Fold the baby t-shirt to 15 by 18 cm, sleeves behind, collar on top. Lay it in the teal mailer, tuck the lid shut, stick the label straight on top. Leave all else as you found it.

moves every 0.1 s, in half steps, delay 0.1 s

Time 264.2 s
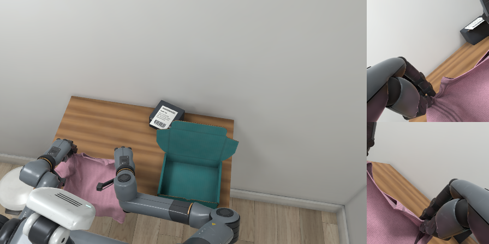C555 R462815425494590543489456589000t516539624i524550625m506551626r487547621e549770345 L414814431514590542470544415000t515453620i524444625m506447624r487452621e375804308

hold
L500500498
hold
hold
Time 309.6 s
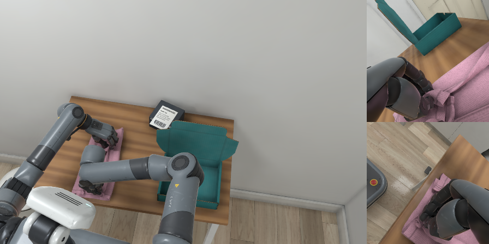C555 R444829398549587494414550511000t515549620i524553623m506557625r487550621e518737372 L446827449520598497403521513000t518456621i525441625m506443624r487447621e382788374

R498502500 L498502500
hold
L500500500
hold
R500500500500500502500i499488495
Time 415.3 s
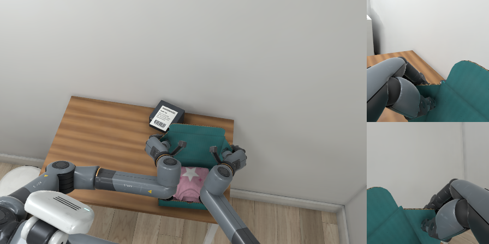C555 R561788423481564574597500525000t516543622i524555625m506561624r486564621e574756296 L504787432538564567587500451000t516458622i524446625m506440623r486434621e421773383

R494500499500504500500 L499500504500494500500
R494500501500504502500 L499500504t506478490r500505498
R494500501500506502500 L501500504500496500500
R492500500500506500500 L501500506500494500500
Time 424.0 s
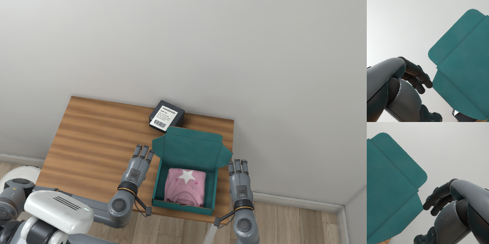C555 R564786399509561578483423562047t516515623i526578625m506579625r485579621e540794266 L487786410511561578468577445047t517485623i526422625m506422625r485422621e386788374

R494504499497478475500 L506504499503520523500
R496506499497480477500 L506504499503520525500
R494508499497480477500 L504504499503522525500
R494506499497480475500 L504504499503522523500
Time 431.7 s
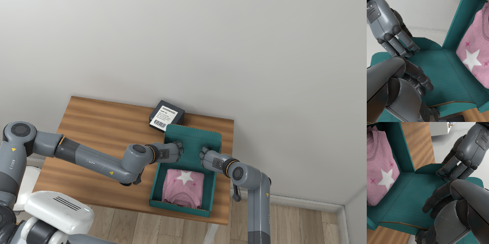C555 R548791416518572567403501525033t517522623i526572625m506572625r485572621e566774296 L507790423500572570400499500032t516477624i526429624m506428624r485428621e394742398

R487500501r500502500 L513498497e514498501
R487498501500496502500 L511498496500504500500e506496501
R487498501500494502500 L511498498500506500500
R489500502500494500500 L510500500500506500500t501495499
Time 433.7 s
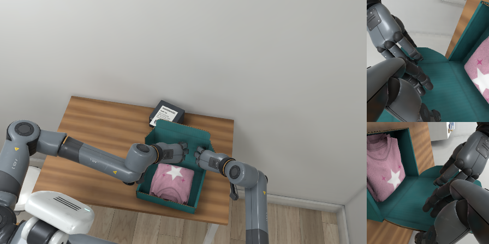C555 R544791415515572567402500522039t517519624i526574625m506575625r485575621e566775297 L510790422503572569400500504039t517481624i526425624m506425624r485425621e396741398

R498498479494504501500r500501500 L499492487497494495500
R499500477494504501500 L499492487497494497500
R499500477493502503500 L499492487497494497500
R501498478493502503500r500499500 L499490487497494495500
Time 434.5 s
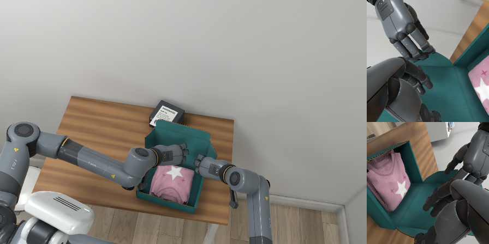C555 R544791405516579559404500527041t517518624i526576625m506576625r485576621e568771291 L510785416501576565401507493041t517482624i526424624m506424624r485424621e396743398

R506500483491506502500 L501484494495490495500
R509500486489506506500 L501482496495488493500
R511498488486510509500 L502480498494488490500
R518496492483514513500 L502478500492486488500
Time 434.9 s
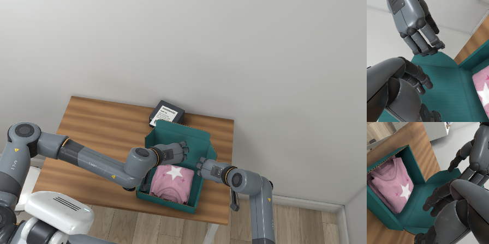C555 R546791401516584551405499531041t517518624i526576625m506576625r485576621e569769289 L510782415500579562402512485041t517482624i526424624m506424624r485424621e397743398

R524496491482516515500 L502476502492482488500
R531494490482516517500 L503474503492482488500
R535494489480516516500 L506470501492482488500
R535494491478518516500e504492511 L504470501490482488500e509494498
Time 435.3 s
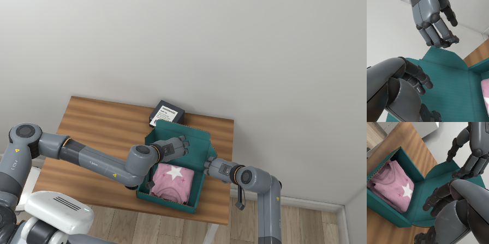C555 R552790398510593535411493545041t517518624i526576625m506576625r485576621e571765290 L511776415500583556407521470041t517482624i526424624m506424624r485424621e399744398

R532494493478518516500 L503468503491482486500
R525494497480518516500 L503468503491482486500
R518494500480518518500 L504468501490482488500
R511494505479518520500 L506468501492482488500
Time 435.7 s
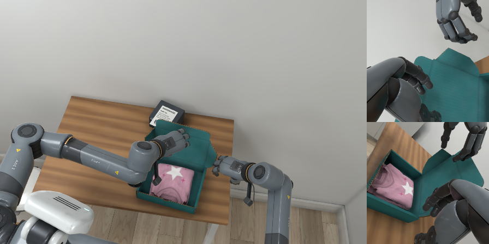C555 R558789397501598519419490558041t517518624i526576625m506576625r485576621e572763293 L512769415502587549415527455041t517482624i526424624m506424624r485424621e401744398

R505494507481520522500 L508470502493482486500
R503492513480520524500 L505474503491482486500
R504492519480520524500 L505476503491482486500
R505492524482520525500 L507478508492480488500
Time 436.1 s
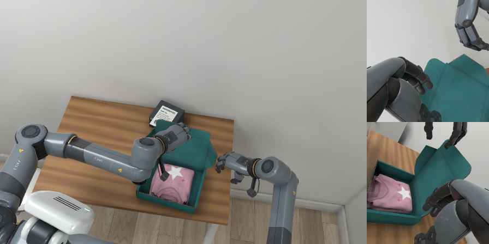C555 R559787399485599505431486571041t517518624i526576625m506576625r485576621e572763299 L513763415505590544425532442041t517482624i526424624m506424624r485424621e404745398

R505492526482520525500 L508480510492478490500
R505492526480520524500 L511480515492478492500
R505494526480520524500 L512480519493480492500
R505496526483520523500 L511480523493480492500
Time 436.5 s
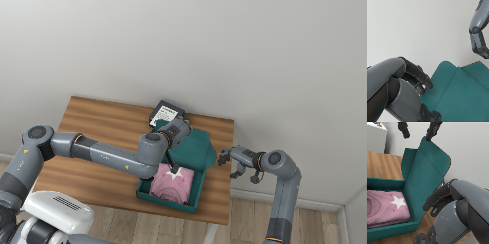C555 R559786404468595495444485582041t517518624i526576625m506576625r485576621e571763305 L515759418504592539437533430041t517482624i526424624m506424624r485424621e409744397

R503498523483520523500 L511484525493478492500e525486497
R504500521485516521500 L511486525494478490500
R502502519488514520500 L511488525492480490500
R501502516488512518500 L507492522492482492500
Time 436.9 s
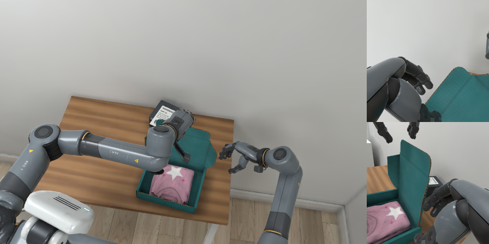C555 R559785409449585489460488591041t517518624i526576625m506576625r485576621e569764313 L518755424505594533453532418041t517482624i526424624m506424624r485424621e416742396

R499502516488508516500 L504494519493482492500
R497500516490506516500 L505496515495486493500
R497500516490508516500 L503498515497490495500
R497502514491508514500 L501500513497492497500
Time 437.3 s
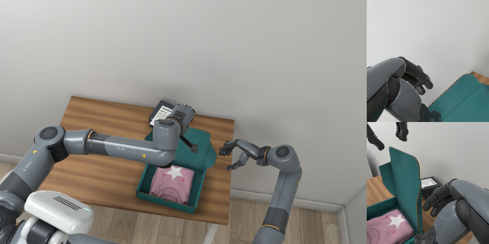C555 R559785413438577485467491594041t517518624i526576625m506576625r485576621e567764318 L519755428506595530464530412041t517482624i526424624m506424624r485424621e419742395

R497504514491508514500 L502500509497494497500
R495502513491508514500 L502500509498494498500
R495502511491506512500 L502502511498494500500
R495502511491506512500 L502504509496494499500
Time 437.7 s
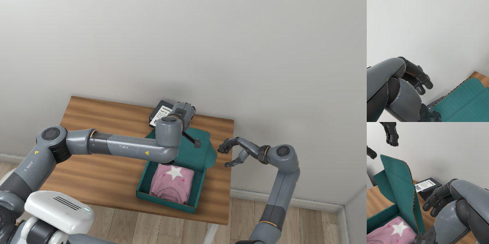C555 R558785415429569484473495596041t517518624i526576625m506576625r485576621e566765322 L520755430506596528469528409041t517482624i526424624m506424624r485424621e421742395

R495504511491506512500 L501504506497494497500
R496504509494506511500 L501504506498496498500
R496504509494506511500 L501504506498496498500
R494502509494504509500 L501504504497496497500
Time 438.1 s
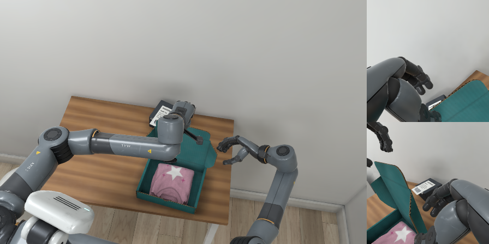C555 R557786417423562483477498597041t517518624i526576625m506576625r485576621e564766324 L520756431506596526472527408041t517482624i526424624m506424624r485424621e422742394

R494502507494504507500 L499504504498496500500
R497502503497502505500
hold
L500500500
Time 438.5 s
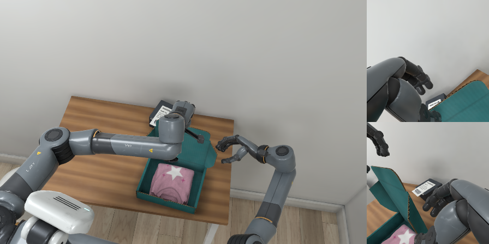C555 R556786419420557483479500598041t517518624i526576625m506576625r485576621e563766326 L520757432506597525474526407041t517482624i526424624m506424624r485424621e423743394

hold
Lt500496500i500502500m500503500r500503500
L500504500498500500500t500493500i500504500m500505500r500505500
L500508500496500499500i500504500r500505500
L500512500i500504500m500505500r500505500
L500516500498500502500i500504500
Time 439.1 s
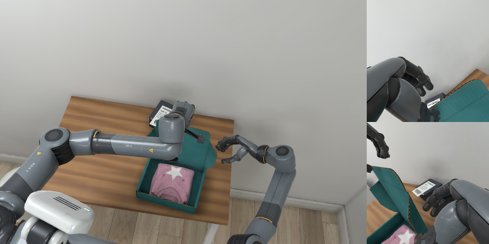C555 R556786419420557483479500598041t517518624i526576625m506576625r485576621e563766326 L520758432506597524474524407031t517476624i526428624m506429624r485429621e423743394

L500518500496500501500i500500501m500499500
L500518502496500501500t501493499i500502500m500501500
L500518502496500501500t500499500i500501500
R500498500 L500518500496500501500t500496499i500504499m500503500
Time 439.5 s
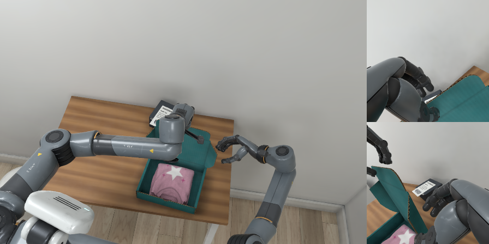C555 R556786419420557483479500598041t517518624i526576625m506576625r485576621e563766326 L520761432506598521474522406028t517474624i526429625m506430624r486432621e423745394

L502518500496500501500t500503500i500502500m500501500
L502516500496500501500i500501500
L500514500
L500510502498500500500
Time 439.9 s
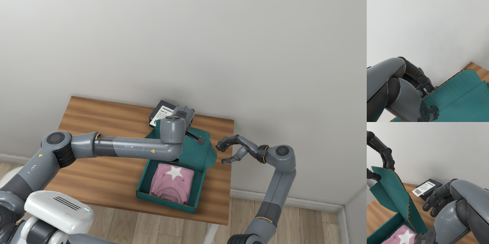C555 R556786419420557483479500598041t517518624i526576625m506576625r485576621e563766326 L521765432505598518474518405025t517473623i525432625m506432624r486432621e423746393

L498506502
L498502500
hold
hold
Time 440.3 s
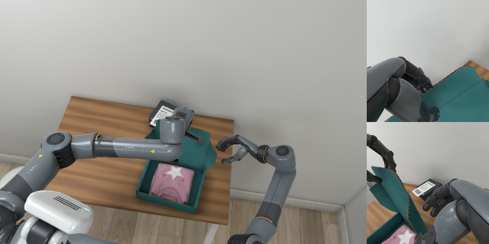C555 R556786419420557483479500598041t517518624i526576625m506576625r485576621e563766326 L521767432505598517474518405026t517474623i525432625m506432624r486432621e423747393

Lt500496500i500505500m500505500r500505500
hold
Lt500496500i500505500m500505500r500505500
Lt500496500i500505500m500505500r500505500
Li500505500m500505500r500505500
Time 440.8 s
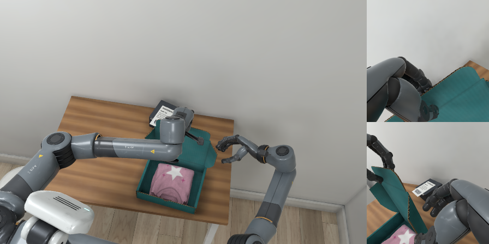C555 R556786419420557483479500598041t517518624i526576625m506576625r485576621e563766326 L521767432505598517474518405017t517470623i525437625m506437625r486437621e423747393

Lt500497500i500505500m500505500r500505500
Lt500496500i500505500m500505500r500506500
Li500505500m500505500r500505500
Lt499496500i499505500m500505500r501506500
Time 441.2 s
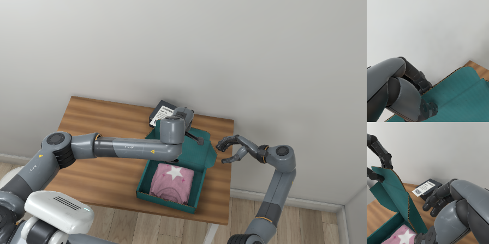C555 R556786419420557483479500598041t517518624i526576625m506576625r485576621e563766326 L521767432505598517474518405005t517466623i524444625m506444625r487444621e423747393

Lt499496500i500505500m500505500
Lt500496500
Lt501495498i500503498m500501499r500502499
L500500500t502484494i499508496m500503497r500504498
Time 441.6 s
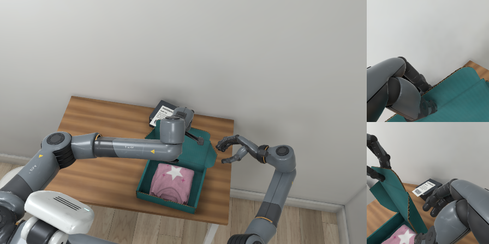C555 R556786419420557483479500598041t517518624i526576625m506576625r485576621e563766326 L521767432505598517474518405000t517464624i524448625m506448625r487447622e423747393

Lt503475488i499513493m500506495r500505498
Lt503473488i499514493m500507496
Li499515493m500507497
hold
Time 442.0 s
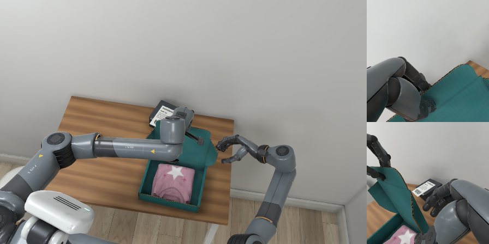C555 R556786419420557483479500598041t517518624i526576625m506576625r485576621e563766326 L521767432505598517474518405000t517462623i524448624m506448624r487448621e423747393

hold
L498500498504500499500r500504498e495496503
L499502496513500499500
L498502491521500496500
L496504489528500494500
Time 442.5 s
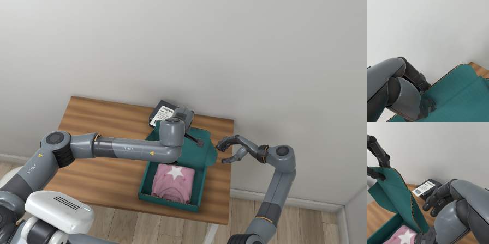C555 R556786419420557483479500598041t517518624i526576625m506576625r485576621e563766326 L521767432506597523474524407000t517462623i524448624m506448624r487448621e421747393

L497506487532498493500
L497506487535498491500
L497510487535500491500
L497512487534500493500e489506502
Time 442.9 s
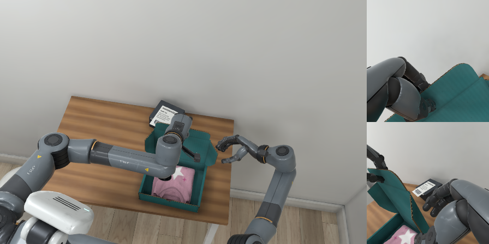C555 R556786419420557483479500598041t517518624i526576625m506576625r485576621e563766326 L520767430511588547477548416000t517461622i524447624m506448624r487448621e418751394

L497514487536500494500
L496516489536500494500
L498516491534498493500t504476490i499517493m500508496
L497518493535498491500
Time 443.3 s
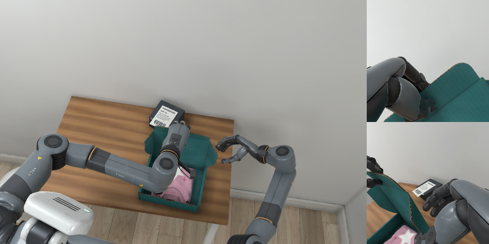C555 R556786418420557483479500598041t517518624i526576625m506576625r485576621e563766326 L520768427516573566479568430000t517461622i524447625m506448624r487447621e417751394

L499518496530500492500
L498516498524500495500
L500514502513500499500e504500499
Le502496500
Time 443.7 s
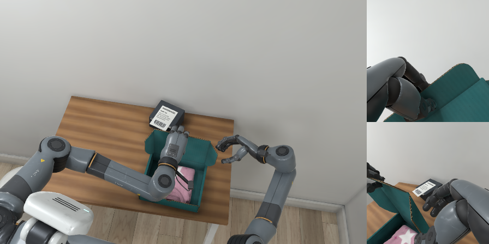C555 R556786418420557483479500598041t517518624i526576625m506576625r485576621e563766326 L519769426519556581483583446000t517461623i524447625m506447624r487447621e418754393

hold
hold
L500512502511498498500
L498516500519498496500
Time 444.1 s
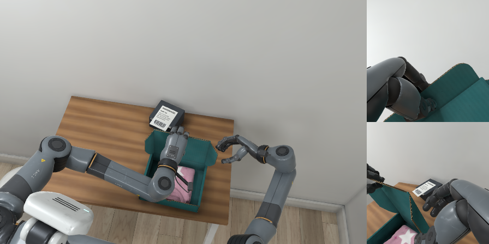C555 R556786418420557483479500598041t517518624i526576625m506576625r485576621e563766326 L519769426520554582484584449000t517461623i524447625m506447625r487447621e418753393

L498518500522500494500
L498518500522500494500
L500520500519498496500
L500520500517498498500t504478490i499518491m500509495
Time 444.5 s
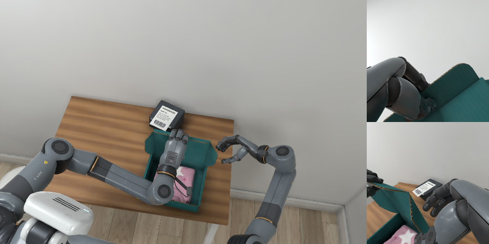C555 R556786418420557483479500598041t517518624i526576625m506576625r485576621e563766326 L519770424522538590487592464000t517460622i524447625m506447625r487447621e420755392

L500520502515500497500
L500522502513500497500
L499522504511500498500e511504494
L499522504508500500500
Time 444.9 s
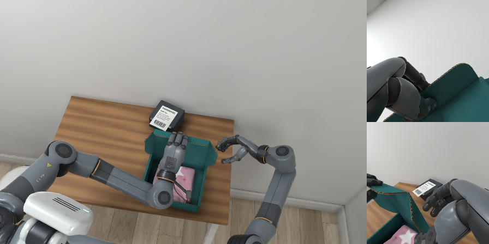C555 R556786418420557483479500598041t517518624i526576625m506576625r485576621e563766326 L519772423522527594490596475000t517460622i524446625m506447625r487447621e422756391

L501520506504498499500
L501522506502498498500
L501520506
L501518506
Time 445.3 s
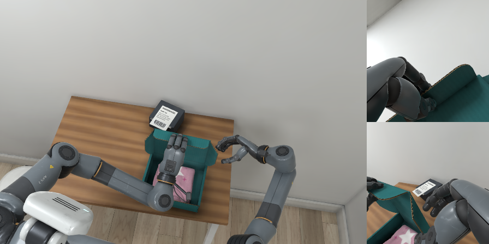C555 R556786418420557483479500598041t517518624i526576625m506576625r485576621e563766326 L519773423522522595491598480000t517460622i524446625m506447624r487447621e423757390

hold
hold
hold
R497502512
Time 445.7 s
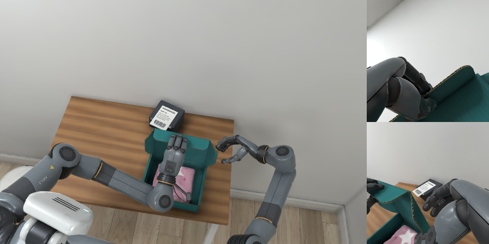C555 R556786418420557483479500598041t517518624i526576625m506576625r485576621e563766326 L519774423522521595491598480000t517460622i524447625m506447624r487448621e423758390

R491502523498498500500
R488502526498496500500
R490502527500496500500
R490502527500496500500
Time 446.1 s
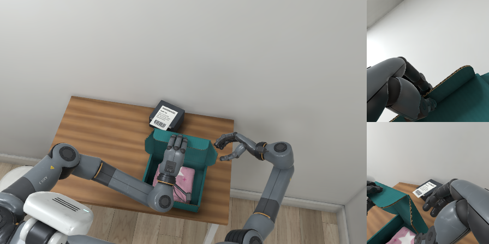C555 R554786422420557481477501597041t517518624i526576625m506576625r485576621e562765330 L519774423522521595491598480000t517461622i524447625m506447624r487448621e423758390

R489502524 L499512504
R486502517498498500500
R483502511
R483502502
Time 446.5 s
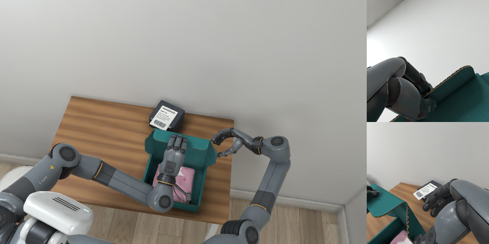C555 R552786426421557479475501597044t516515624i526576625m506576625r485576621e559763336 L519774423522521595491598480000t517461622i524447625m506447624r487448621e423758390

R484502497t501506500
R487502495t502507500
R487502495
R487502495t502507499
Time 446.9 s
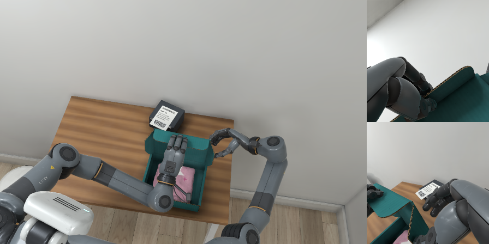C555 R548786425421557479475501597045t516515624i526576625m506576625r485576621e560765332 L519774423522521595491598480000t517461622i524447625m506447624r487448621e423758390

R486500497t502507499
R486500499
R486500499t502506499
R485500501t502506499
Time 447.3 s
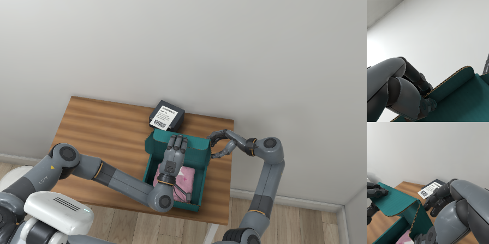C555 R546786424421557479475501597042t516517624i526576625m506576625r485576621e561767330 L519774423522521595491598480000t517461622i524447625m506447624r487448621e423758390

R485500501
R485502503
R487502503e494512499
R489500504t502504500i500499500
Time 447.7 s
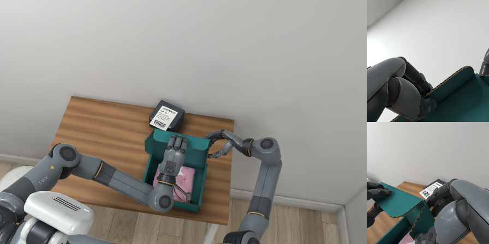C555 R543786423421557479475501597041t516519623i526577625m506576625r485576621e560769329 L519774423522521595491598480000t517461623i524447625m506447624r487448621e423758390

R491500504
Ri500498500
Rt503504500
Rt503503500
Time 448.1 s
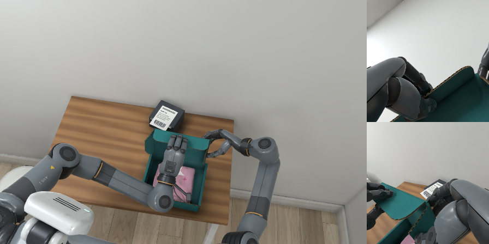C555 R542786424421557479475501597041t516519623i526576625m506576625r485576621e560769329 L519774423522521595491598480000t517461623i524447625m506447624r487448621e423758390

hold
hold
R503500503500498500500
R511500505t502502500i500498500
R517502508500498500500 L501508506496500501500
